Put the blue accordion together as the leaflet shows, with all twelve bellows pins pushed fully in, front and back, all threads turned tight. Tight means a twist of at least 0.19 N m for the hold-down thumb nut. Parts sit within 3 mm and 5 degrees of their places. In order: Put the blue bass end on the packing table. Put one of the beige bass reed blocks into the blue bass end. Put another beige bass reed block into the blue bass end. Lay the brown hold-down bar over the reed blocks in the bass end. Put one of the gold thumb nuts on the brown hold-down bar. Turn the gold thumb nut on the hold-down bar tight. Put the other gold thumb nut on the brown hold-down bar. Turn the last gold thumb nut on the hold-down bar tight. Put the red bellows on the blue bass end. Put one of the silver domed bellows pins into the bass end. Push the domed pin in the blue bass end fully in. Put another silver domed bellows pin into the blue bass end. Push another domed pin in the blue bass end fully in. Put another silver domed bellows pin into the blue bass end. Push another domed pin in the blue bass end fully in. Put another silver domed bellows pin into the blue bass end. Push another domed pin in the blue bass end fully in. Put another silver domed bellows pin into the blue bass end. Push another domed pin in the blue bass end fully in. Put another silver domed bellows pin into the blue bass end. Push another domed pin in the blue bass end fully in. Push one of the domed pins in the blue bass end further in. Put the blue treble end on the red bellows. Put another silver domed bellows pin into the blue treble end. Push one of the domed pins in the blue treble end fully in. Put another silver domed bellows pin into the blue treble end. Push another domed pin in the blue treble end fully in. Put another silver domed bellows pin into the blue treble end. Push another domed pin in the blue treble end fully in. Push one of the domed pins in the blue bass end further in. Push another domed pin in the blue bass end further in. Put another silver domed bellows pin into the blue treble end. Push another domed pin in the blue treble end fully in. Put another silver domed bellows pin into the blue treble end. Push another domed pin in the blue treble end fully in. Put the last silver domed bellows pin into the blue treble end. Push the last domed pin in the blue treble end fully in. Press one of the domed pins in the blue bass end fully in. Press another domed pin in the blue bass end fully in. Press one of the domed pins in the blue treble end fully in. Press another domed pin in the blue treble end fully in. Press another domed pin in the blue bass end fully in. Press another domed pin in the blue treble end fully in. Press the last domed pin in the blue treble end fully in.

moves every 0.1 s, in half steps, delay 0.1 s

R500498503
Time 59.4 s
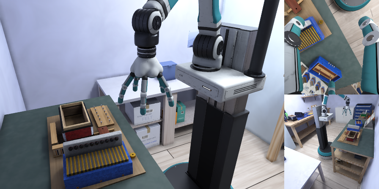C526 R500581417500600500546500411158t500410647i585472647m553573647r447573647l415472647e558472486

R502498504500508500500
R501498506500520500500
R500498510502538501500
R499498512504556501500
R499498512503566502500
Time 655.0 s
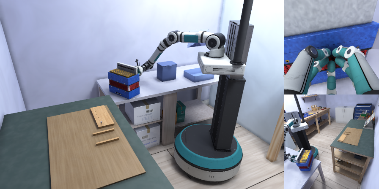C526 R467673711426517435478586547016t500484647i516495647m509513646r490513647l486495646e566587708

hold
hold
Rl496499502
hold
R501498498l495499503
R510496507
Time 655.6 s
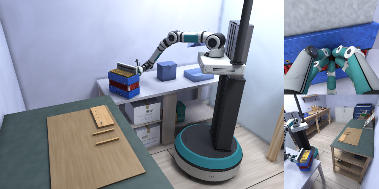C526 R467673711426517435478586547016t500484647i516495647m509513646r490513647l486496646e566587708

R522494518l495499503
R538488532l497499501
R550486543l501500499
R559490534502498497500l503500498
R564498514505496489500
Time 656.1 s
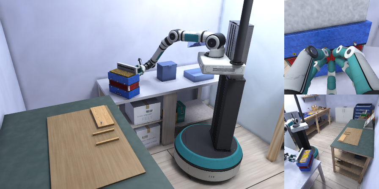C526 R476672718426518435479585547016t500484647i516495647m509513646r490513647l482495648e571583713

R568510467512488476500
R572524419518478468500
R577526385523470465500
R582522371526464467500
R582512367530456472500
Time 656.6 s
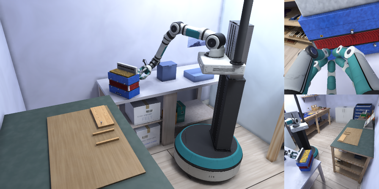C526 R495677702445543428490582557016t500484647i515495647m509513646r490513647l485494646e570562708

R579506365531448478500
R573498366533440484500
R564494369533434492500
R548490377531430498500
R532488386528428502500
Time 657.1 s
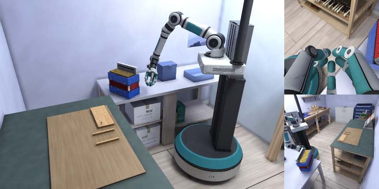C526 R515679667490570429469565569016t500484647i515495647m509513646r490513647l485494646e563544686

R514484390526428509500
R500482390524426512500
R487480388520426514500
R477478383517428517500
R469476375515430520500
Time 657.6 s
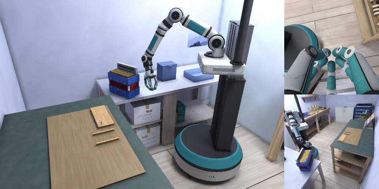C526 R517675638523584452423547544016t500484647i515495647m509513646r490513647l485494646e559538658

R466472365512430521500
R466470358511432520500
R469468353509434521500
R476464351508440520500
R485462349506444519500
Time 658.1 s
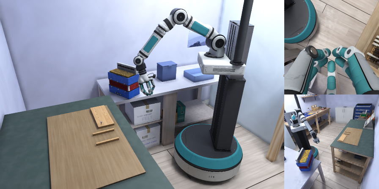C526 R508669605529593477404529497016t500484647i515495647m509513646r490513647l485494646e560538635

R495462349505448521500
R502462349503450520500
R511458350502454518500
R519456352502456518500
R530454354502458518500
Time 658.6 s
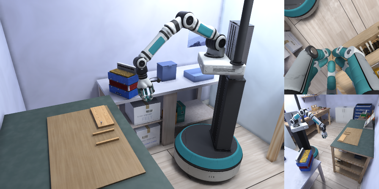C526 R506660565519598494413514453016t500484647i515495647m509513646r490513647l485494646e567541611

R538456357500460517500
R545454360500462517500
R551454369500464517500
R546462398498472513500
R534474431499482509500
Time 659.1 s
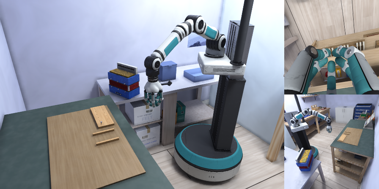C526 R516647524503600501437502423016t500484647i515495647m509513646r490513647l485494646e580546592

R518484468499492504500
R509494491
hold
hold
hold
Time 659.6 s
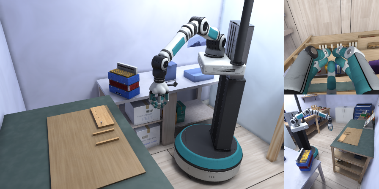C526 R519645517500600501441500419016t500484647i515495647m509513646r490513647l485494646e582546590

hold
hold
R502496504
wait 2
R503498502
hold
B502501500
B507504500
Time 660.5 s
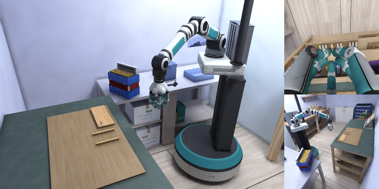C526 R519645517500600500441500419016t500484647i515495647m509513646r490513647l485494646e581546590

B516508500
B524513500
B532517500
B539521499
B544524499
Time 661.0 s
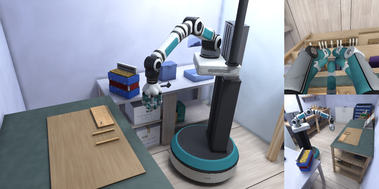C526 R504645512500600500441500419016t500484647i515495647m509513646r490513647l485494646e567546584

B548526500
B552527500
B554529499
B554529499
B553529500
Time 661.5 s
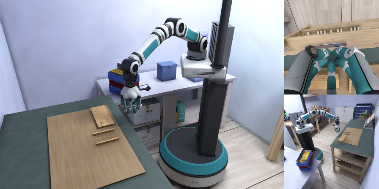C526 R478645502500600500440500420016t500484647i515495647m509513646r490513647l485494646e544546576

B551527500
B548526499
B543523499
B538520500
B531516500
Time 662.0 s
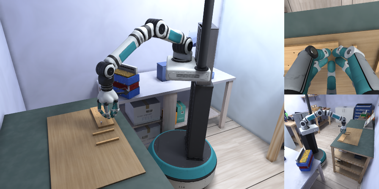C526 R450645492500600500440500420016t500484647i515495647m509513646r490513647l485494646e516546565

B523512500
B514508500
B506504500
hold
hold
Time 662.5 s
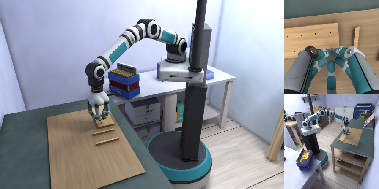C526 R441645489500600500440500420016t500484647i515495647m509513646r490513647l485494646e504545561

hold
hold
R502512501
R503526500
R503532500
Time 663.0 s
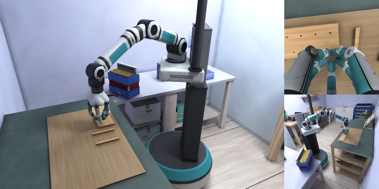C526 R441646489500600500440500420016t500484647i515495647m509513646r490513647l485494646e504546561

R502526501
R502516504
R502508504
hold
hold
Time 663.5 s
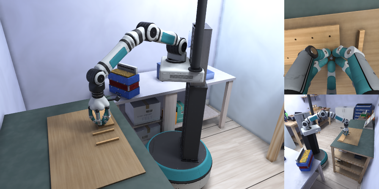C526 R441652489500600500440500420016t500484647i515495647m509513646r490513647l485494646e503550560

hold
Rt500504500i497501500m498498500r503497500l503501500
R504496501t500505500i495502500m497497500r504496500l504502500
Rt500505500m497496500r504495500l504502500
Rt500505500i495502500m497496500r504495499l505502500
Rt500506500i495502500m497496500r504494500l505502500
Rt500506499i494502499m497495499r505493501l506502499
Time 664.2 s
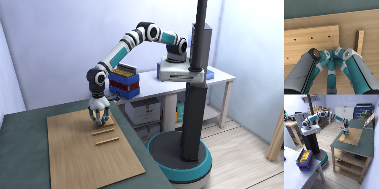C526 R442652488500600500440500420007t500489647i512496647m507510647r493509648l488496647e503549560

Rt500501499i499500499m500499499r501498498l508502501
Rt500505497i495501497m497496497r505492495l508503499
Ri494502496m496495496l505502496
Rt500502499i497501499m498498499r502498500l501501496
Rt500500501i500500501m500500501r499501501l499500498
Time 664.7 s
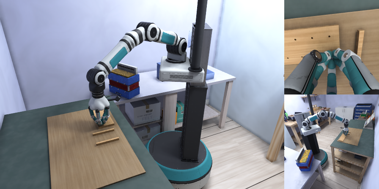C526 R441652488500600500440500420004t500490648i510497648m507509647r495509649l491497650e503549560

Rt500499501i501500501m501501501r499502500l498499500
Rt500499500i501500500m501501500r499502499
Rt500499500i501500500m501501500r499502499l498499500
Rt500496500i503499500m502502500r498503500l497499500
Rt500494499i505498499m503504499r496505499l495499499
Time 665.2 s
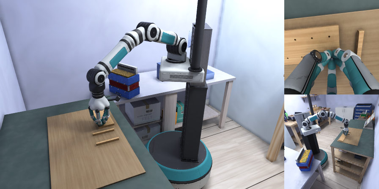C526 R442652488500600500440500420009t500488648i512496648m508511648r493511649l488496648e503550560

Rr497503498l496499499
Rt500498499i502499499m501502499r498501498
Rt500500499m500500499l499500499
Rr500499499
Rm500499500
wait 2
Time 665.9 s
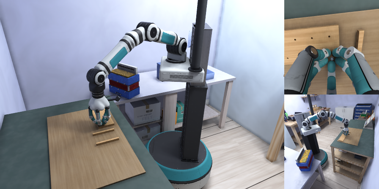C526 R442652488500600500440500420016t500484647i516495647m510513647r490513647l484495646e503549560

R503494502
R503490502
R503488502
R502488501
hold
hold
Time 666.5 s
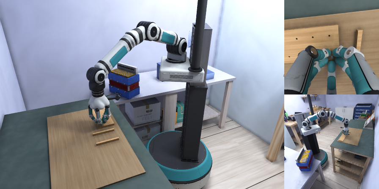C526 R442650488500600500440500420016t500484647i516495647m510513647r490513647l484495646e504549560

hold
R502500504
R504504505
R502506504
R503506502
hold
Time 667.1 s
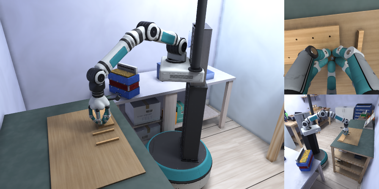C526 R442652489500600500440500420016t500484647i516495647m510513647r490513647l484495646e503549560

R503500502
R502498501
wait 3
Rt500503500i496501499m498497500r502497500l503501500
Rt500505500i494502499m497496500r503496500l504501500
Rt500505500m497496500l504501500
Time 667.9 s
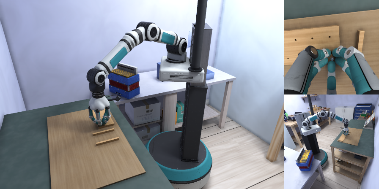C526 R442652489500600500440500420014t500485647i514495647m509512647r491512647l485496647e503549560

Rt500505500i495502500m496495500r503496500l505501500
Rt500505500i495502500m496495500r503496500l505501500
Rt500506500i494502500m496494501r504495500l505502500
Rt500501499i495502501m499498499r501499499l507502501
Rt500505496i493502495m495492494r505493495l507502496
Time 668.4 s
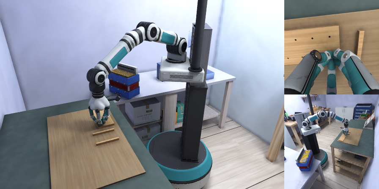C526 R442652489500600500440500420005t500490648i510497648m506509649r493509648l489496648e503549560

Rt500509494i487504491m491487489r508488491l512504491
Rt500513492i483505486m488484486r511485488l517506486
Rt500512493m489485488l516506488
Ri484506489r510487490
Rm489486489
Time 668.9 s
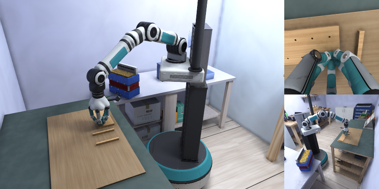C526 R442652489500600500440500420002t500491647i508497647m506507647r494508647l491497647e503549560

Rt500510495i486505491m491488491r509489492l513504491
Rt500508496i488504493m492490493r507491494l511504493
R502490501
R502480501m492489492r508491493
R502458501
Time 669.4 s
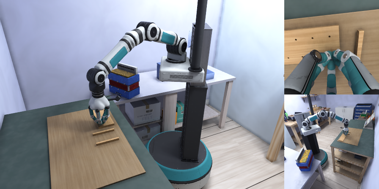C526 R442651488500600500440500420003t500491647i509497647m506508648r494508647l490497647e503549560

R503432502
R503418502
R502426504
R500448503
R502474501
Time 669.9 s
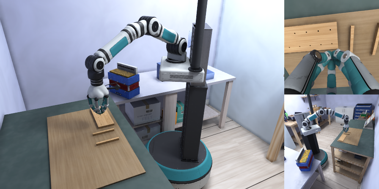C526 R442634489500600500440500420003t500491647i509497647m506508648r494508647l490497647e506542562

hold
hold
hold
B498499500
B491495500
